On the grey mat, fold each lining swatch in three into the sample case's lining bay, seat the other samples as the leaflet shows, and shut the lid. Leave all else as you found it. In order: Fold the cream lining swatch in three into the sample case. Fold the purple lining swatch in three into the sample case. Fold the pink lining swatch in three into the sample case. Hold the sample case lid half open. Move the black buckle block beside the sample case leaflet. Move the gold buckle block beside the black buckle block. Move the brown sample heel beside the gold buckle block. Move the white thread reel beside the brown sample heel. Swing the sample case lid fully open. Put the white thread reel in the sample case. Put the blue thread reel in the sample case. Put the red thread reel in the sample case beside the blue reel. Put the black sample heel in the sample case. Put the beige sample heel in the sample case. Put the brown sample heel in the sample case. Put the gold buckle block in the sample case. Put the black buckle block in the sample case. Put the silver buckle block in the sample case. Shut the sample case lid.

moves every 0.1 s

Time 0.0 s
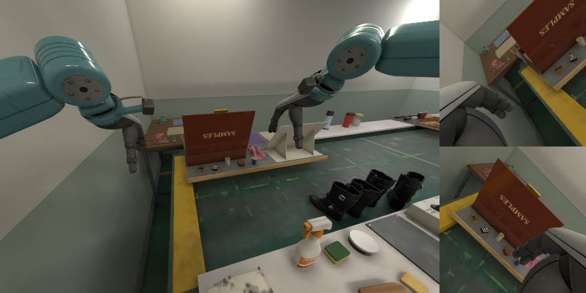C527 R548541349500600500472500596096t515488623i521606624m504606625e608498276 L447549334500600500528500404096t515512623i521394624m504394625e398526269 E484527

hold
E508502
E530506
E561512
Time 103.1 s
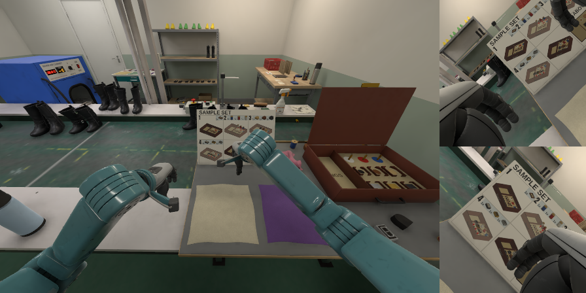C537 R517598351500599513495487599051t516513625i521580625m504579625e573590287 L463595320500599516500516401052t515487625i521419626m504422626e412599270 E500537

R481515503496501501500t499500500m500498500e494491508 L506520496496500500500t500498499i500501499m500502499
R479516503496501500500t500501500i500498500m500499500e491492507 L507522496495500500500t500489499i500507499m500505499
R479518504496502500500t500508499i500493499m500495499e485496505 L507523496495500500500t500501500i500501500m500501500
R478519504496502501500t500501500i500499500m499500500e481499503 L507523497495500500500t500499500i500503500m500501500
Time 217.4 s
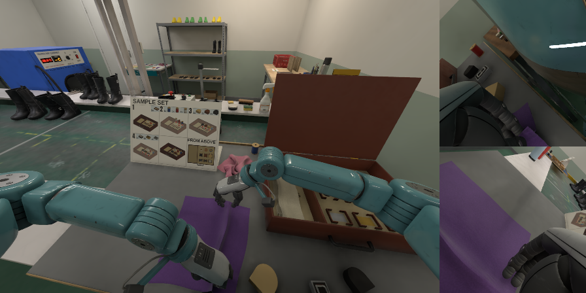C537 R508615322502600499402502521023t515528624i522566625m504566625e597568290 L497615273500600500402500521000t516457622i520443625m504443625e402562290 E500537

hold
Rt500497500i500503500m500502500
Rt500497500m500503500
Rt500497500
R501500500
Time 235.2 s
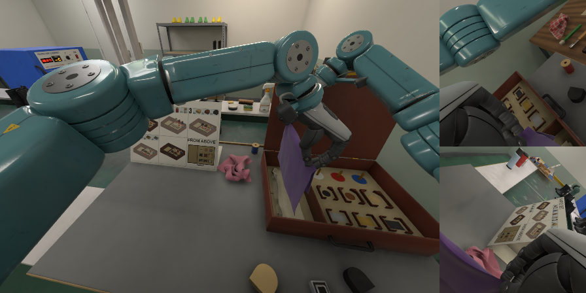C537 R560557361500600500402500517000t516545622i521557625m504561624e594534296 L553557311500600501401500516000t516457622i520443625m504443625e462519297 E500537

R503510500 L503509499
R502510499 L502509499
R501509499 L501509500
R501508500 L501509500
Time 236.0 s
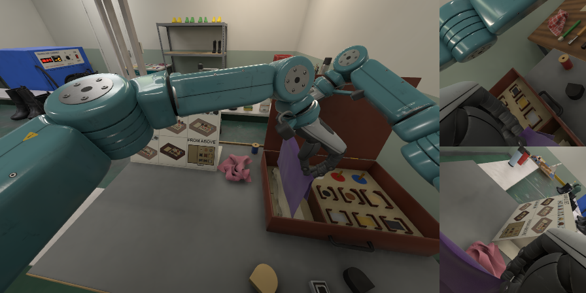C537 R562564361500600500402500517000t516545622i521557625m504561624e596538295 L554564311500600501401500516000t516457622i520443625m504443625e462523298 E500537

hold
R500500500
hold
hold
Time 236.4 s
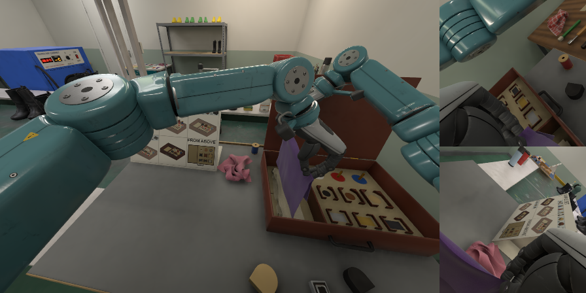C537 R561564361500600500402500517000t516545622i521557625m504561624e596538295 L554564311500600501401500516000t516457622i520443625m504443625e462523298 E500537

hold
hold
hold
hold
R500503500 L500502501
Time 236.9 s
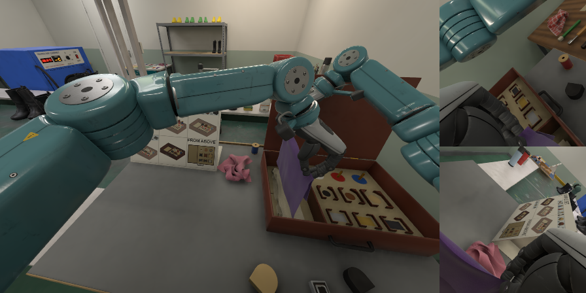C537 R561564361500600500402500517000t516545622i521557625m504561624e596538295 L554564311500600501401500516000t516457622i520443625m504443625e462523298 E500537

R500505500 L500505501
R500507500 L501507501
R501507500 L501507500499500500500
R501508499 L501507500
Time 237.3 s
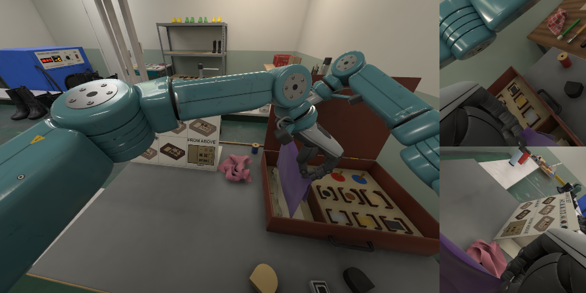C537 R562567361500600500402500518000t516545622i521557625m504561624e597540294 L554567311500600500401500516000t516457622i520443625m504443625e463524298 E500537

R501508499 L501508501
R502508500 L501508500
R502509500500500499500 L502508500500500499500
R503509500500500498500 L503508500500500498500
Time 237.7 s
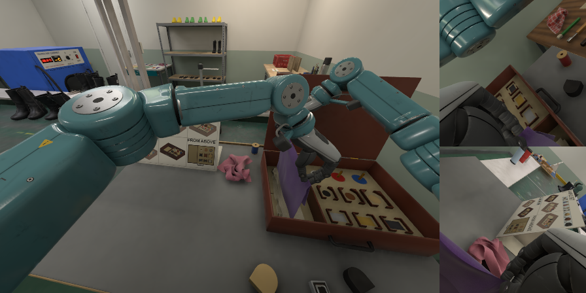C537 R562571361501600500402501517000t516545622i521557625m504561624e598542294 L555570311501600500401501516000t516457622i520443625m504443625e463526298 E500537

R505509499500500498500 L504509499500501498500e501505501
R507508499500500498500 L506509499499501498500e503505500
R509508499499500498500 L509508498499500498500e505505499
R510509499499500498500 L510508498500499497500
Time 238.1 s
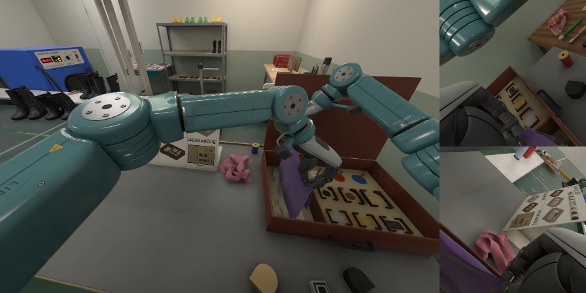C537 R566574360504600499402504517000t516545622i521557625m504561624e599543293 L558574311504600499401504516000t516457622i520443625m504443625e464529298 E500537

R510509498500500498500 L510509498500500497500
R510509498500500498500 L510510499
R510509499500500498500 L511509499500500498500
R510509499499500497500 L510509498500500497500
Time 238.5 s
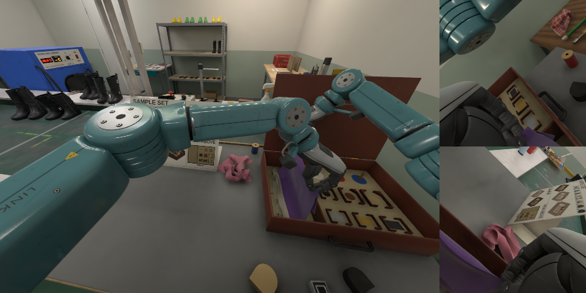C537 R570578360507600499402507517000t516545622i521557625m504561624e601545292 L563578310507600499402508516000t516457622i520443625m504443625e467532298 E500537

R509509499499500497500 L509509499500500497500
R508510499500500497500 L508509499499500498500
R508510499500500497500 L508510499499500498500
R508509498499500498500 L508510499500500497500
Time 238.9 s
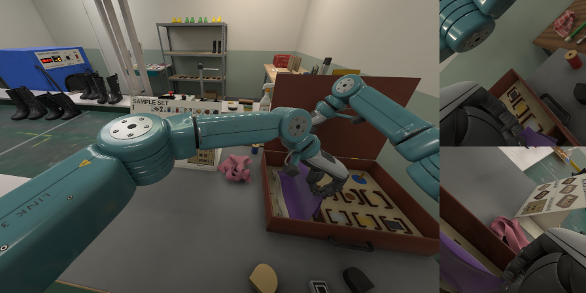C537 R574582359512599498402512517000t516545622i521557625m504561624e602546291 L567582310511599498402511516000t516457622i520443625m504443625e469536298 E500537

R508509499499500498500 L507510499500500497500
R507509499500500497500 L507509499500500497500
R507509499500500497500 L507508499500500497500
R507509499500500498500 L507508499500500498500
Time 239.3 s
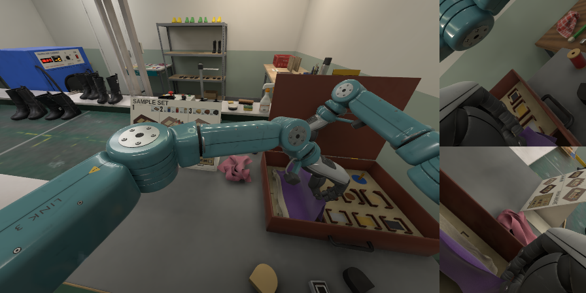C537 R577586359515599498403516517000t516545622i521557625m504561624e603547291 L570586309515599498403515516000t516457622i520443625m504443625e471540297 E500537

R507508499499500498500 L507508499499500498500
R506508499499500498500 L506508499499500498500
R505507499500500498500 L505507499500500498500
R505507499500500498500 L505507499500499498500
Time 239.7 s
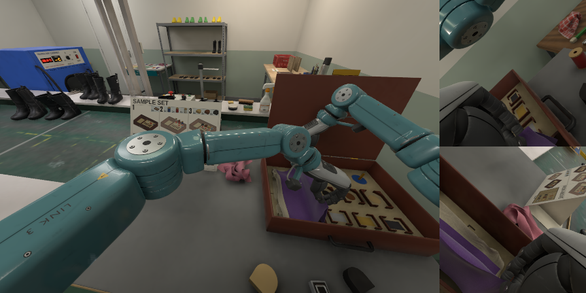C537 R580590358518598497403518517000t516545622i521557625m504561624e604549290 L572590309518598497403518516000t516457622i520443625m504443625e472544297 E500537

R505506499500500498500 L505507499500500498500
R505506500500500498500 L505506499500500498500
R504505500 L504505499
hold
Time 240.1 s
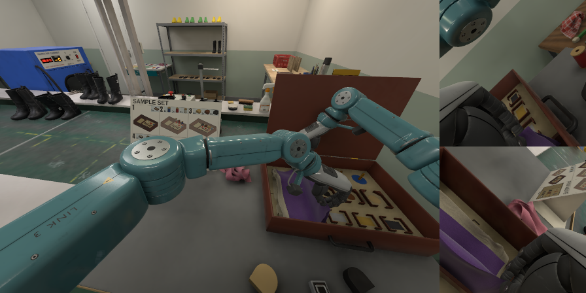C537 R582592358520598497404520517000t516545622i521557625m504561624e604549290 L574592308520598497403520516000t516457622i520443625m504443625e473546296 E500537

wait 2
R500500500
hold
R498501500500500501500 L499501501500500501500e501496500
R496502500500500502500 L497502501500500502500
